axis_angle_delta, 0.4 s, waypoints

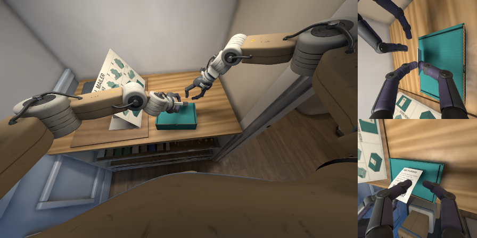R 516 -153 174, 14 42 -89, -10 -89 -44, 22, tips 0 -20 146, 0 19 146. L 484 -84 178, 54 -46 -70, -75 12 -65, 0, tips 0 8 145, 0 -5 145. Base. Head -10 58. Camera 86 -13 666, 52 -9 -85, -17 -99 0

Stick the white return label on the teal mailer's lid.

right position: 0.3 3.8 -1.3; gripper: 2.2; thumb: 0.0 0.0 0.0; index: 0.0 0.0 0.0
left position: -0.5 0.7 -3.0; rotation: -0.11 -0.97 0.21 2.8; thumb: 0.0 -0.3 -0.1; index: 0.0 0.3 -0.1
base: 0.0 0.0 0.0
head: 0.1 0.0
